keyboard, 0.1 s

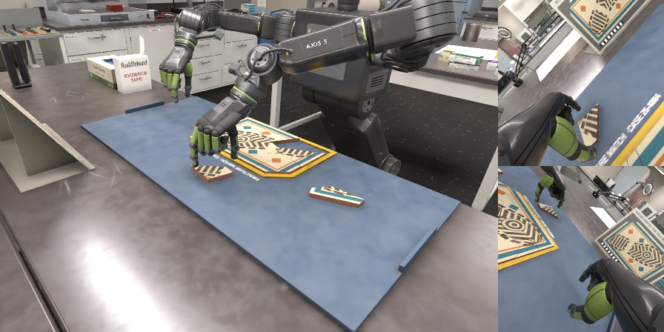R -195 315 976, 0 100 -1, -37 -1 -93, 30, tips 15 15 125, 15 78 125, 6 44 74, -10 40 66, -22 39 60. L -66 345 643, -2 100 -2, 88 3 48, 52, tips 15 -1 125, 15 -92 125, 6 -44 75, -10 -40 66, -21 -39 60. Base. Camera 399, 1 49 87, 100 -2 0

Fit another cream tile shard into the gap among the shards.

R> x1 L> f5 x1
